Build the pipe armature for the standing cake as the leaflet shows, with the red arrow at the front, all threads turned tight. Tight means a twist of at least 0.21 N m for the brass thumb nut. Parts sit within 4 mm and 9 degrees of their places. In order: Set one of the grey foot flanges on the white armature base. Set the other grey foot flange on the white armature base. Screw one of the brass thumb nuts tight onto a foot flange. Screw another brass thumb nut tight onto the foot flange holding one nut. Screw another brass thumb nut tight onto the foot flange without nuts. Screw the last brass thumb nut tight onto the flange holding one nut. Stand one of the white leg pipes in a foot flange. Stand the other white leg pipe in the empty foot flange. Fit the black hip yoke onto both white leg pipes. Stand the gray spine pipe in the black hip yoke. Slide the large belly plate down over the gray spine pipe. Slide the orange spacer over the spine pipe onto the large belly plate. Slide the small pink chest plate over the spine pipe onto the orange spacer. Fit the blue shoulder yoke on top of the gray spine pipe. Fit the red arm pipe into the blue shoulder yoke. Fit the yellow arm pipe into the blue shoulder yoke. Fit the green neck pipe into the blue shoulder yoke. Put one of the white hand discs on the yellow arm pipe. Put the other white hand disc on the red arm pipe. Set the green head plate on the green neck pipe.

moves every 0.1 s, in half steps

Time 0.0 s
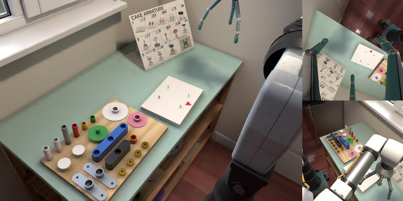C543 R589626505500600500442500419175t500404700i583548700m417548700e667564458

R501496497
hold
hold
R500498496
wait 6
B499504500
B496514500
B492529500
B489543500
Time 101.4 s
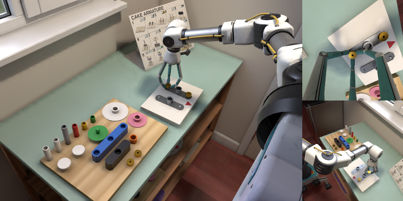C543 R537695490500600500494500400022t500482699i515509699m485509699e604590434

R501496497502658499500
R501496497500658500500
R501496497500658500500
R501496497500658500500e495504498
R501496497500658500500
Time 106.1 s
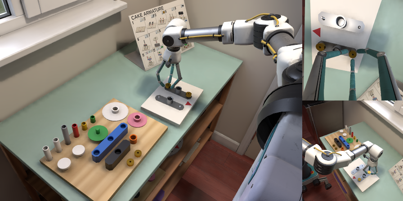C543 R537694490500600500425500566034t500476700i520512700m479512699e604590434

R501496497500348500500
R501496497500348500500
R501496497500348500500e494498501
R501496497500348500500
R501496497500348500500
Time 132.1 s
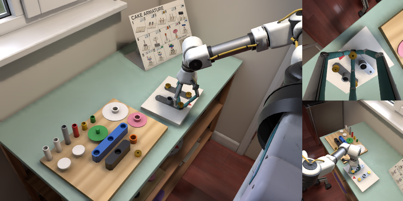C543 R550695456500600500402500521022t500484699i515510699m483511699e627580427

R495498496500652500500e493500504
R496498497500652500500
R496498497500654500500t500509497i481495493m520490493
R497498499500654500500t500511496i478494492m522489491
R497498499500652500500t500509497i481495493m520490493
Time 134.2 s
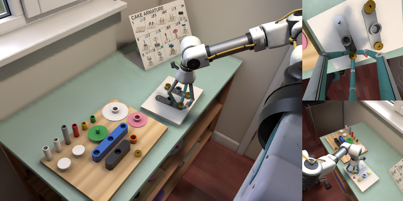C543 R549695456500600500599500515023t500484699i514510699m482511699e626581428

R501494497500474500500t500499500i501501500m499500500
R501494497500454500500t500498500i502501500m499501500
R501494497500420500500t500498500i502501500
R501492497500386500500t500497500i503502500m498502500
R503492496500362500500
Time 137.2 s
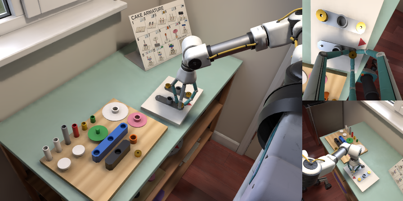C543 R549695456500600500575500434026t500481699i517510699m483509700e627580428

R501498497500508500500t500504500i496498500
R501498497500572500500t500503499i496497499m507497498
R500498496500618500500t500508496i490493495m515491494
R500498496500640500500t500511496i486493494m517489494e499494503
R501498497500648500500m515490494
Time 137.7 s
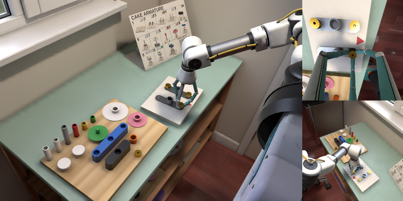C543 R549695456500600500554500416022t500482699i516508699m485509699e627580428

R501496497500650500500i486495495m514490495
R501496497500650500500
R501496497500650500500
R501496497499650498500
R501496497499652498500
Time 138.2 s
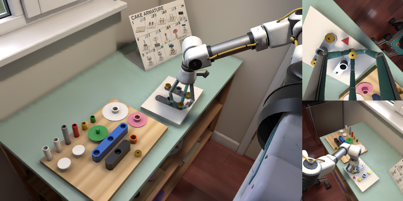C543 R549695456500600500452500412022t500483699i515509699m485509699e627580428

R501496497499652498500
R500496496502652499500
R500496496502652499500
R500496496500650500500
R501496497500650500500
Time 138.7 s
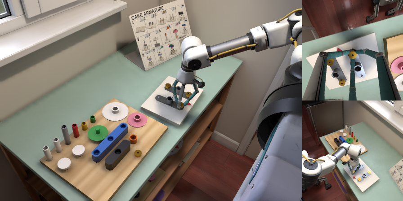C543 R549695456500600500400500493022t500483699i515509699m485509700e627581428

R501498497500650500500
R501496497500652500500e497498502
R501496497500652500500
R501496497500652500500i486495495m514489494
R501496497500652500500
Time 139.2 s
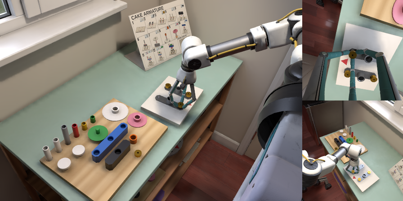C543 R550695456500600500440500580022t500483699i515509699m485508699e627580428

R501496497500650500500
R501496497500650500500
R501496497500650500500
R501496497500652500500
R501496497502652499500
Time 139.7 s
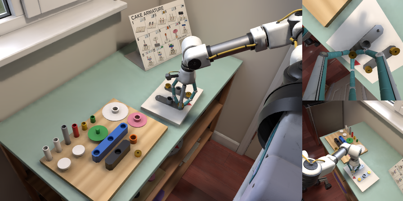C543 R549695456500600499534501594022t500483699i515509699m485508699e627581427

R501496497502652499500e499494503
R501498497502652499500
R501496497500644500500
R501496497500608500500
hold
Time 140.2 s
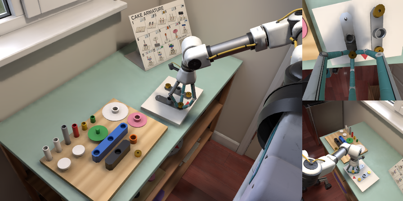C543 R549695456500600500596500527022t500483699i515509699m484508699e627580428

hold
hold
hold
hold
R501496497500498500500t500508497i490495496m511493496
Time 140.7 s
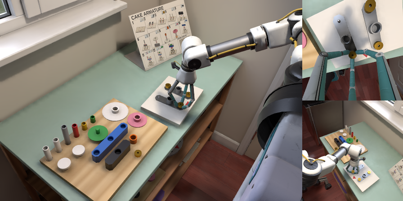C543 R549695456500600500599500515022t500482699i515509699m484508699e627580428

R501494497500492500500t500503499i497498499m504498499
R501492497500476500500t500499500i501500500m499500500
R500492496500454500500t500499500i501501500m499501500
R500492496501420502500t500498500i502501500m499501500
R500492496501388502500t500498500i502501500m499501500
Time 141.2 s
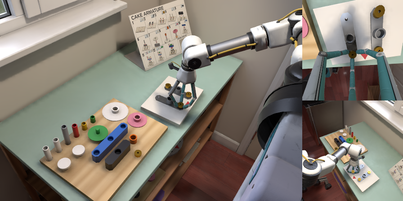C543 R549694456500600500591500541027t500480699i517511699m482509700e627580428

R501494497500366500500t500497500i502501500m498501500
R501494497500354500500m498502500
R501496497500350500500i502501500m498502499
R499496498500348500500t500499500
R501498497500348500500m499501500
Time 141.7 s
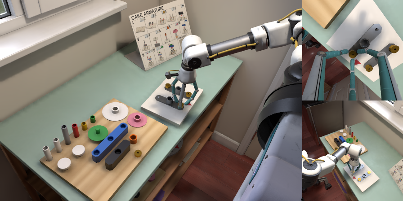C543 R550694456500600500529500596033t500477699i520512699m480511699e627580427

R501498497500348500500
R500498496500348500500
R498496497500348500500e499492503
R500496496500348500500
R499496498500348500500
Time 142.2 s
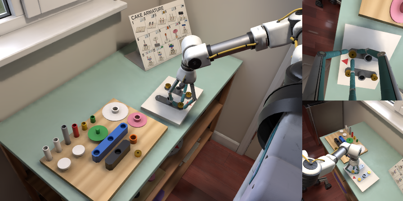C543 R549694456500600500428500569034t500477699i520512699m479512699e627580428

R501498497500348500500
R501498497500348500500
R501496497500348500500
R501496497500348500500
R501498497500348500500
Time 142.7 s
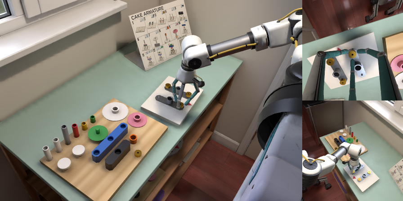C543 R549694456500600500403500476034t500477699i520512699m479512699e627580428

R501498497500348500500
R501498497500348500500
R501496497500348500500
R501496497500348500500
R501498497500348500500e499492503
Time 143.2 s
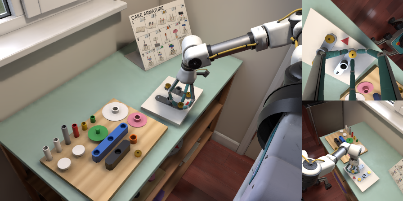C543 R549694456500600500458500409034t500477699i520512699m479512699e627580427

R501498497500348500500
R499500498500348500500
R501500497500348500500
R501502497500348500500t500501500i499499500m503499500
R501502497500348500500t500504500i497498500m505498500
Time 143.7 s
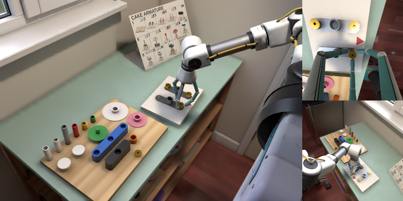C543 R550695456500600500562500422032t500477699i519512699m481511699e627580428

R501502497501354502500
R498500497501388502500t500504500i497498500m504497500
R501498497500436500500t500504501i497498501m504498500
R501498497500508500500t500499501i497498501m500500499
R501498497500572500500t500502499i496498499m505498498
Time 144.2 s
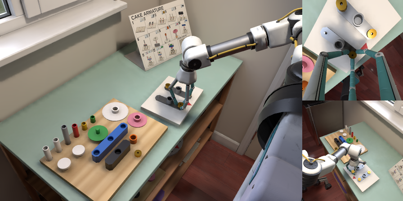C543 R549695456500600500594500465025t500481700i516510700m483509700e627580428

R501498497500616500500t500509496i489493495m514493495
R501498497500636500500t500512496i486492494m516490495
R501496497500644500500i486494495
R501496497500646500500t500510497m514490495
R501496497500648500500e499494503
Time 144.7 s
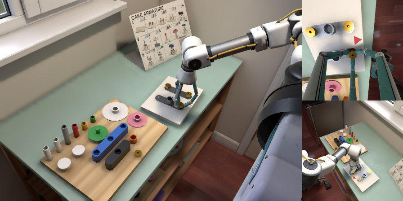C543 R549695456500600500537500407022t500482699i516508699m485509699e627580428

R501496497502648499500i486494495
R501496497502648499500
R501496497500648500500
R501496497500648500500
R501496497500648500500
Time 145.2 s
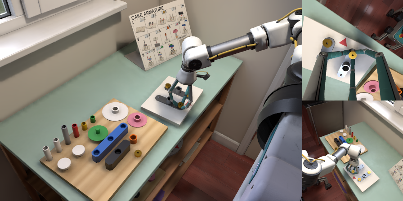C543 R549695456500600500436500423022t500482699i515508699m485509699e627580428

R501496497500648500500
R501496497500648500500
R501496497500648500500
R501496497500648500500
R501496497500648500500
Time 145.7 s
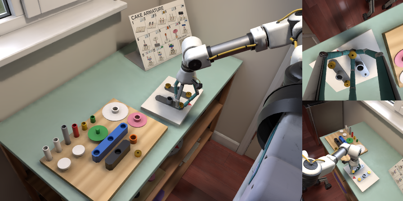C543 R549695456500600500400500509022t500482699i516508699m485509699e627581428

R501496497500648500500
R501496497500650500500i485495495m514489494
R501496497500650500500e495498503
R501496497500648500500
R501496497500648500500
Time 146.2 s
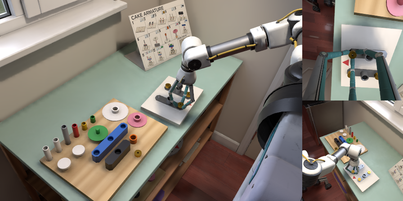C543 R549695456500600500452500588022t500482699i515509699m485508699e627581428

R501496497500648500500
R501496497500648500500
R501496497500648500500
R500496496500648500500
R500496496500648500500
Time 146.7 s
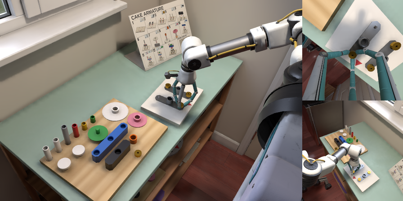C543 R549695456500600500537500593022t500482699i515509699m485508699e627581428

R501496497500648500500
R501496497500648500500
R501496497500642500500e499494503
R500496496500606500500
hold
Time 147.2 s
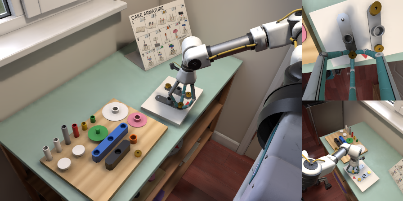C543 R550695456500600499596500526022t500482699i515509699m485508699e627581428

hold
Rt500509497i487494495m516490493
hold
hold
R501494497500498500500t500507498i489496497m511493496
R501494497500492500500t500502500i496499499m504497499
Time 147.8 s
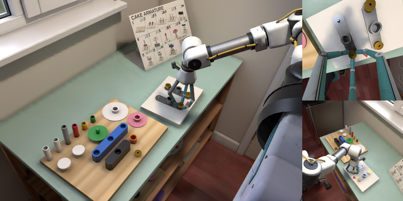C543 R550695456500600499599500515022t500482699i515509699m485508699e627580428

R501492497500476500500t500499500i501500500m499500500
R501492497500454500500t500499500i501500500m499500500
R500492496500420500500t500498500i501501500m499501500
R500492496500388500500t500498500i502501500m499501500
R501494497500364500500t500498500i502501500m498502500
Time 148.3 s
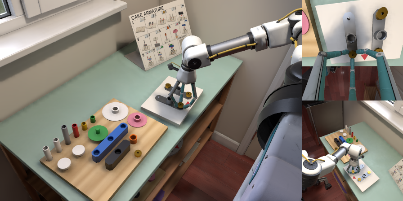C543 R549694456500600499588500548028t500479699i518510700m483510700e627580428

R501494497501354502500
R501496497501348502500t500499500i502501500m498501500
R501496497501348502500t500499500
R501498497500346500500t500499500m499501500
R501498497500346500500t500499500
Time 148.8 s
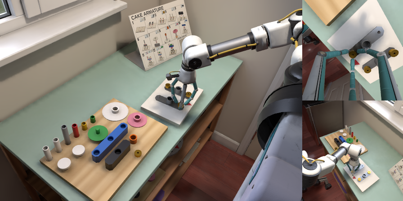C543 R550694456500600500509500600033t500477699i520512700m480511700e627580427

R499498498500346500500
R501498497500346500500
R501498497500346500500e497498502
R501496497500346500500
R499496498500346500500
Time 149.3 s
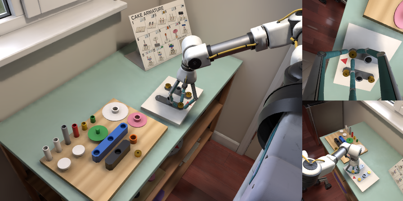C543 R550694456500600500420500560034t500477699i520512700m480512700e627580428

R500496496500346500500
R500498496501346502500
R500498496501346502500
R501498497500346500500
R501496497500346500500e497494504
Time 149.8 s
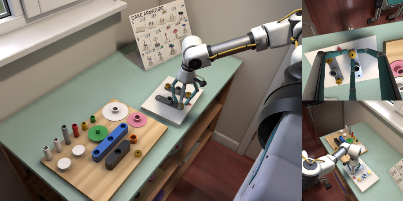C543 R550694456500600500407500464034t500477699i520512700m480512700e627580427

R499496498500348500500
R499496498500348500500
R501496497500346500500
R503498496500346500500
R501500497501346502500
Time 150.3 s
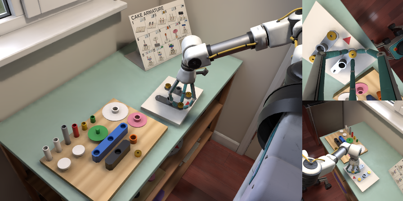C543 R549694456500600500471500404034t500477699i520512700m480512700e627580428

R501500497501346502500
R501500497501346502500
R501500497500346500500t500502500i497499500m503498500
R501502497500346500500t500504500i495497500m504497500
R501502497500354500500t500504500m504497500
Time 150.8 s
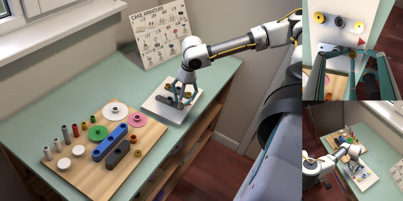C543 R550695456500600500573500432028t500479699i518510700m482510700e627580428

R501500497500388500500t500504500i496497500m504497500
R501498497501436502500t500502500i496498499m504499499
R500498496501508502500t500508498i489493496m511495496e497492504
R500498496500572500500t500514495i482488492m519491492e497492502
R499498498500616500500t500516494i479487491m521490492
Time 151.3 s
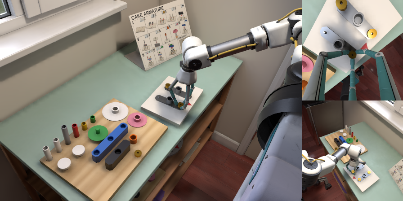C543 R550695456500600500592500460022t500482699i516508699m486509699e627580428

R499496498500638500500m519489492
R501496497502646499500t500514495m518488492
R501496497502648499500
R501496497500648500500
R501496497500648500500
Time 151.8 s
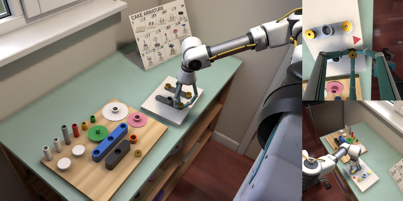C543 R549695456500600500522500403021t500482698i515508699m486509699e627580428

R501496497500650500500
R501496497500650500500
R501496497500650500500
R501496497500650500500
R501496497500650500500
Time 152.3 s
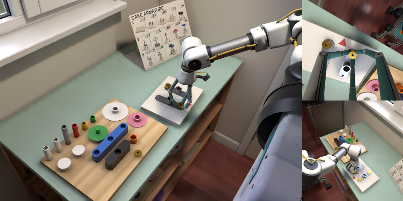C543 R549695456500600500431500427021t500482698i515509699m486509699e627581428

R501496497500650500500
R501496497500650500500
R501496497500650500500e497494504
R501496497500650500500
R500496496500648500500
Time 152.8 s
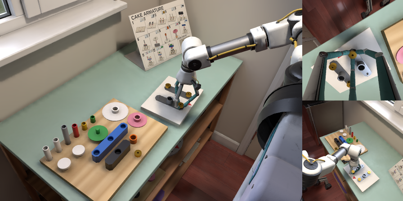C543 R549695456500600500401500517021t500483698i515509699m486509699e627580428

R500496496500648500500
R500496496500648500500
R500496496500650500500
R500496496500650500500
R500496496500650500500i478489491
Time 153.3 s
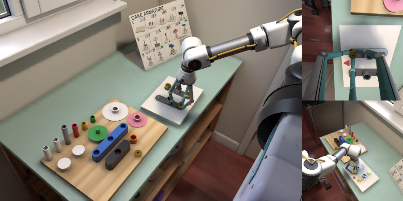C543 R549696456500600500459500591021t500483698i515509699m486509699e627581428

R500496496500650500500
R501496497500650500500
R501496497500650500500
R501496497500650500500
R501496497500650500500
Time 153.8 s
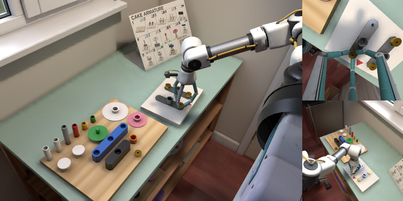C543 R549696456500600500545500589021t500483698i515509699m485509699e627581428

R501496497500650500500e498498501
R501496497500642500500
R501496497500606500500t500513496i479487491
hold
hold
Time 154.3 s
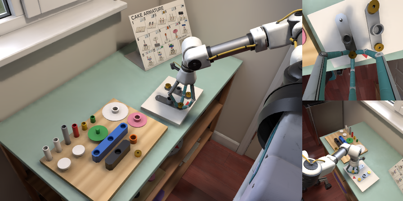C543 R550696456500600500598500519021t500483698i515509699m485509699e627581428

hold
hold
hold
R500494496500498500500t500510497i484491494m514491495
R500494496500492500500t500503499i494497498m505497498
R500492496500476500500t500499500i501500500m499500500
